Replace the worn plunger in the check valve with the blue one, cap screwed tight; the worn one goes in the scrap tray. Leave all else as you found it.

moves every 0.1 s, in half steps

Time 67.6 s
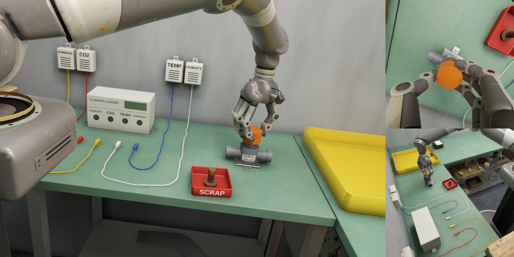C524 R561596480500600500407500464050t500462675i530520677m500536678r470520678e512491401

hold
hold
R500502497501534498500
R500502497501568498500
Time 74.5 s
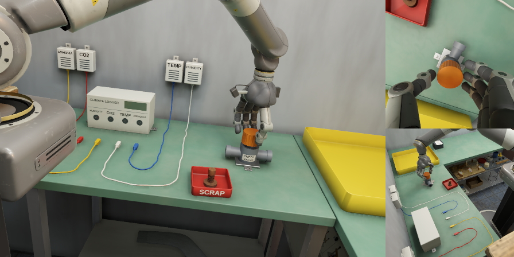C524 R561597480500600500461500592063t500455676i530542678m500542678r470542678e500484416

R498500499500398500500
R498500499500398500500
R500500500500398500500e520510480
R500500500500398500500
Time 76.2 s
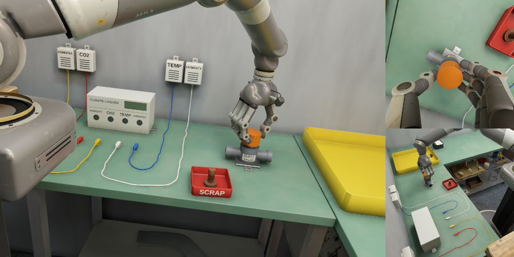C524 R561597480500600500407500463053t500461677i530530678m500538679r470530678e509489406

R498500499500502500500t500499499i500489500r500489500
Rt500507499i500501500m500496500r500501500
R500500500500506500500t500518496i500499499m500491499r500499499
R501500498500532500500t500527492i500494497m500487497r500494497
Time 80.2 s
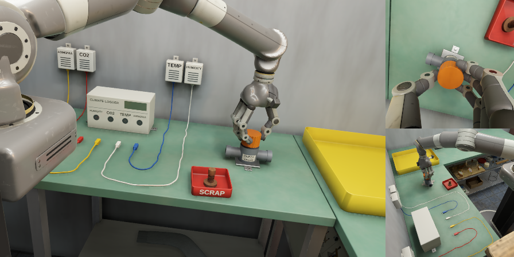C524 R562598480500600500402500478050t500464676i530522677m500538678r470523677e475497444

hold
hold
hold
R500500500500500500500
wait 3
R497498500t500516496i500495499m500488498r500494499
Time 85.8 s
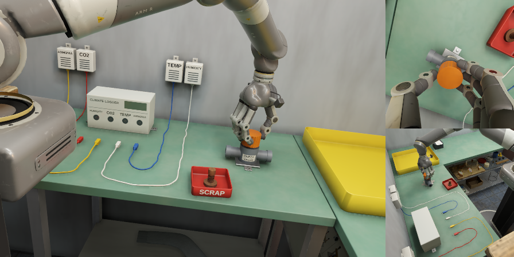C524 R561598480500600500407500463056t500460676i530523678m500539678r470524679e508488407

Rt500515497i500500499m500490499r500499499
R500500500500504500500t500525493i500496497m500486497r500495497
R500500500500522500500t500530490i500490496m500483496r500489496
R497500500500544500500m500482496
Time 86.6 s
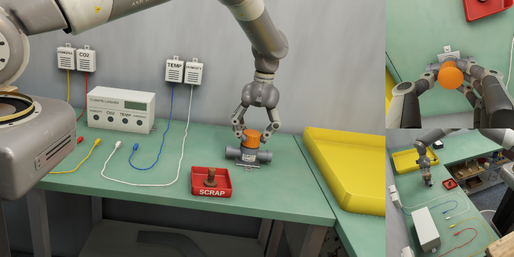C524 R562599480500600500409500541051t500464676i530522676m500539678r470524677e504486412

R497498500500604500500
R499498502498604499500
R497498503498604499500
R499498502501602498500
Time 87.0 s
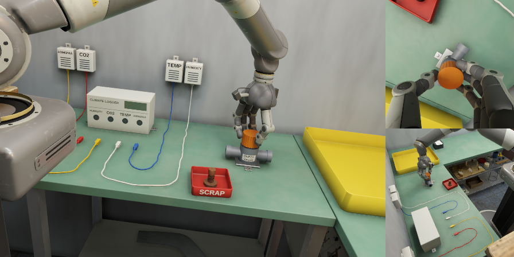C524 R561599479500600500457500590051t500464676i530522676m500539678r470524677e500485416

R500498503501604498500
R500498503498606499500
R502498504498608499500
R503498503500608500500
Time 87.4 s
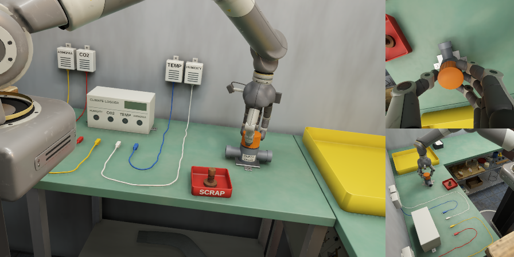C524 R561599480500600500546500589051t500464676i530522676m500539678r470524677e496484421

R503498503500608500500
R504498501498608499500
R504498501498608499500
R504498498500606500500
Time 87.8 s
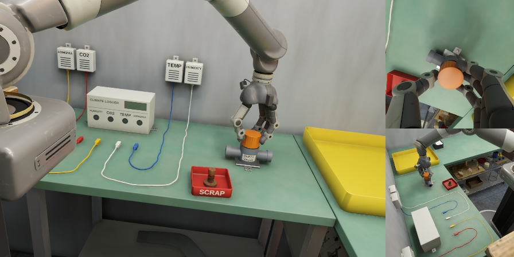C524 R561599480500600500594500535051t500464676i530522676m500539678r470524677e492484426

R504498498500606500500
R504498498498608499500
R503498497498608499500
R504498495500608500500
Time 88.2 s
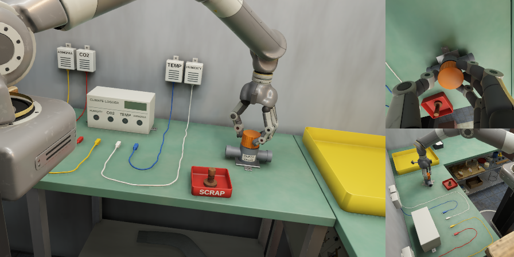C524 R561599481500600500584500446051t500464675i530522676m500539678r470524677e487486431

R504498495500608503500
R502498494499608502500
R502498494500608500500
R500498494500608500500
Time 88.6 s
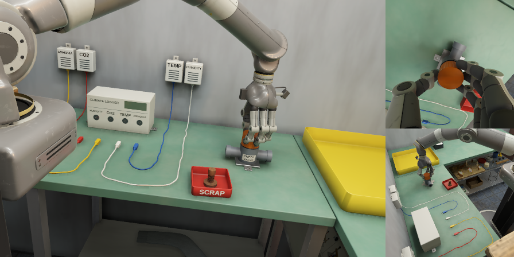C524 R561599481500600500526500403051t500464675i530522676m500539678r470524677e483489435

R500498494500608500500
R500500494500608500500
R498498493500594500500
R497498495500572500500
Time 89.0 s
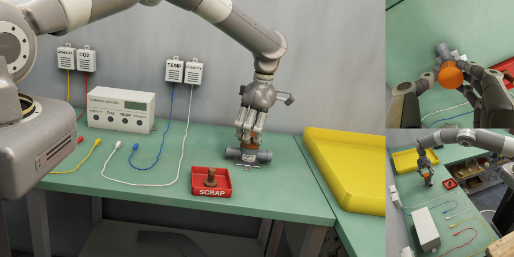C524 R562599480500600500450500414051t500464676i530522676m500539678r470524677e479493440

R498498496500550500500
R497498495500534500500
R497498497500526500500
R497498497500522500500
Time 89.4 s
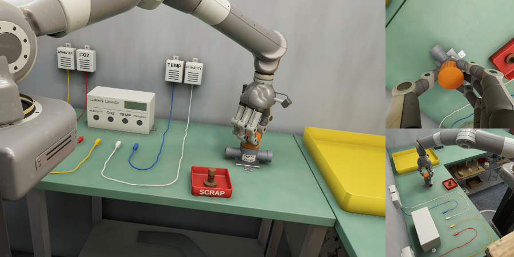C524 R562599480500600500425500434051t500464675i530522676m500539678r470524677e478495441

R495498496500518500500
R497498497502514501500
R497498497502512501500
R497498497500510500500
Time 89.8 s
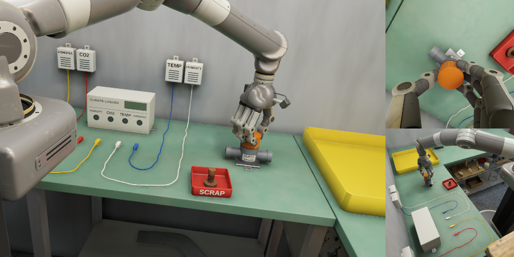C524 R562599480500600500419500441051t500464675i530522676m500539678r470524677e478495442

R497498497500508500500
R497498497500508500500
R497498497500510500500
R496498499500510500500
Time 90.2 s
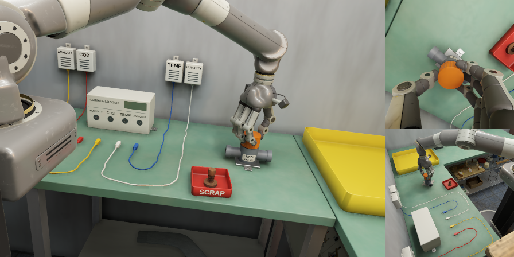C524 R562599480500600500416500446051t500464675i530522676m500539678r470524677e477496442

R497498497500508500500
R498498499500500500500
hold
hold
hold
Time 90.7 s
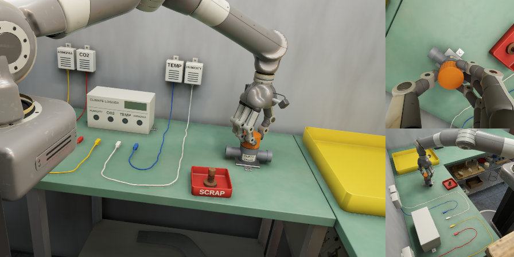C524 R562599480500600500416500446051t500464675i530522676m500539678r470524677e478496442

hold
R498498499500502500500
R498498499500510500500
R498498499500518500500
R498498499500516500500
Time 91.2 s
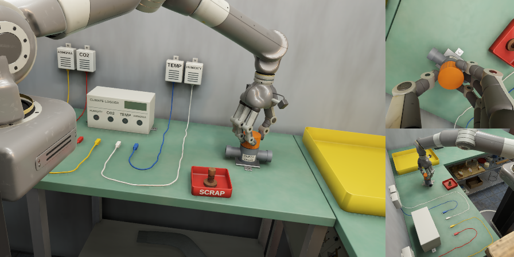C524 R562599480500600500412500452050t500465675i530521676m500539678r470525677e477496442

R497498500t500526492m500480495r500489497
hold
hold
R497498500500512500500
R497498500500518500500
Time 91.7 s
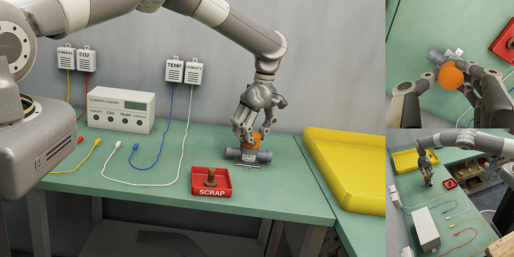C524 R562599480500600500412500453050t500465675i530520676m500539678r470525677e477497442

R497498500500514500500
hold
hold
Rt500513497i500499500m500489499r500494499
Rt500501500i500501500m500499500r500499500
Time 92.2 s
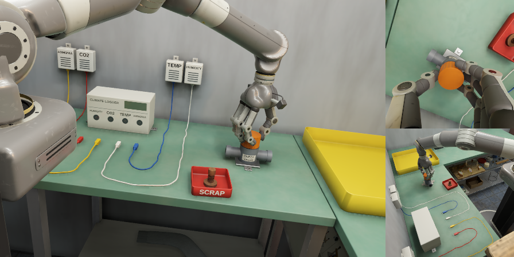C524 R562599480500600500409500458051t500465676i530520676m500539679r470526678e477497442

Rt500499500i500502500m500501500r500501500
Rt500498500i500503500m500503500r500502500
R499500502500502500500t500497500i500503500m500504500r500504500
R499496502500500500500t500493500i500513501m500507500r500513500
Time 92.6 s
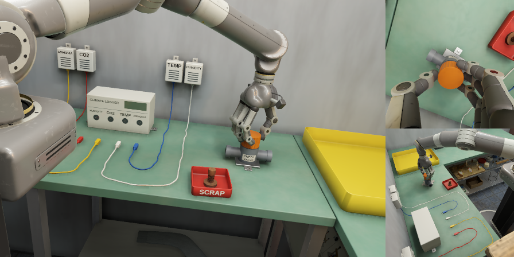C524 R562599480500600500409500459058t500461676i530524676m500543679r470530678e477497442

R497482500500496500500t500482499i500526501m500514499r500520500
R497462497501488498500t500477500i500531502m500521499r500526500
R492436493504472495500t500484500i500524501m500515500
R483418486505456491500m500506500
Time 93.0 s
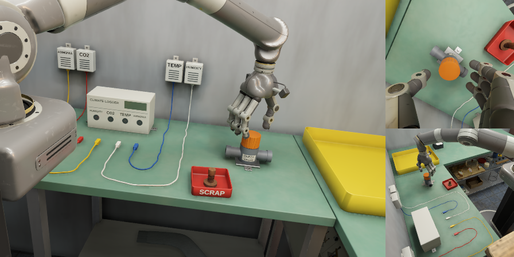C524 R561589479502600502417503445096t500442676i530555678m500562678r470556678e474489441

R474428475509444484500m500497500
R465446470511438478500
R459458465509436474500
R459464465506436471500
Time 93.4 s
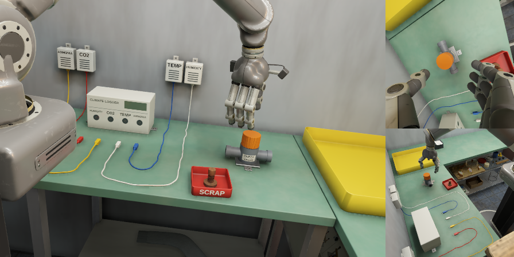C524 R553577473516598515454521414094t500440676i530558678m500558678r470558678e462465434

R462472467504440474500
R468476470503450476500
R479484479500464482500
R486490488499478489500
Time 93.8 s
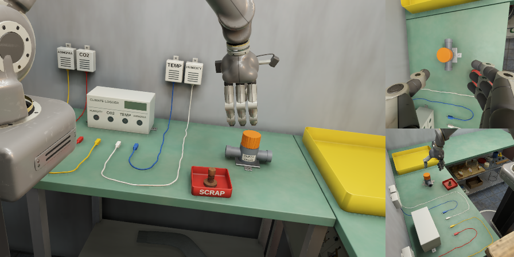C524 R547572467526594524490527404094t500440676i530558678m500558678r470558678e456449421

R494496495500490494500
hold
hold
hold
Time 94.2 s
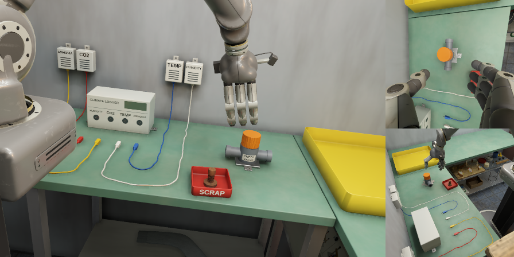C524 R547572467527593524493527404094t500440676i530558678m500558678r470558678e456447419

hold
hold
hold
hold
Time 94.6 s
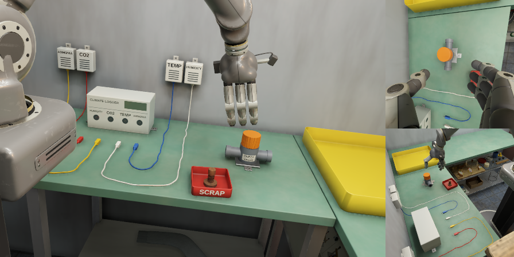C524 R547572467527593524493527404094t500440676i530558678m500558678r470558678e456447419

hold
hold
hold
hold
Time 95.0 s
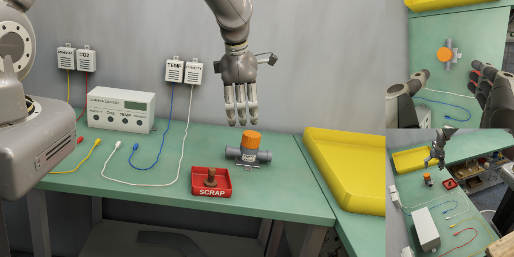C524 R547572467527593524493527404094t500440676i530558678m500558678r470558678e456447419

done
